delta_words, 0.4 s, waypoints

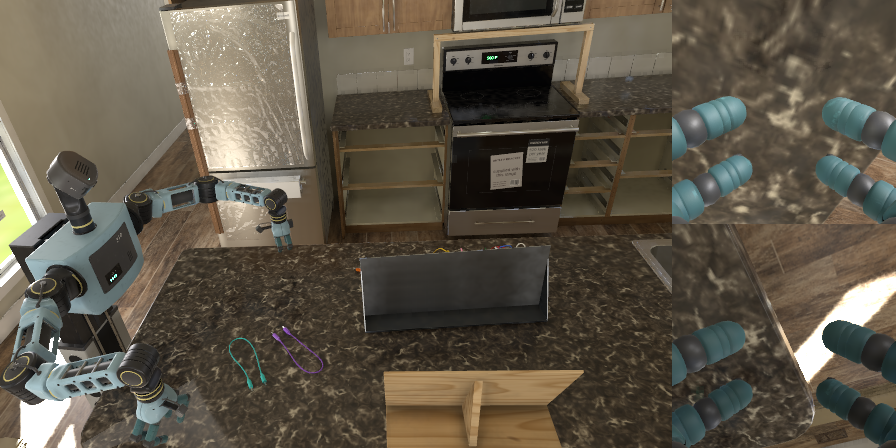R -470 963 675, 0 100 0, -42 0 -91, 36, tips 19 -26 111, 19 26 111, -19 26 110, -19 -26 110. L -295 1076 1523, -1 100 0, -29 0 96, 36, tips 19 26 110, 19 -26 110, -19 -26 110, -19 26 110. Base. Camera 1146, -5 54 84, 100 8 0

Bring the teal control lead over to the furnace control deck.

R away 1 tipaway 0 close 1t500499500i500500500m500500500r500500500 L away 1 tipaway 0 close 1t500500500i500500500m500499500r500501500 B542411541
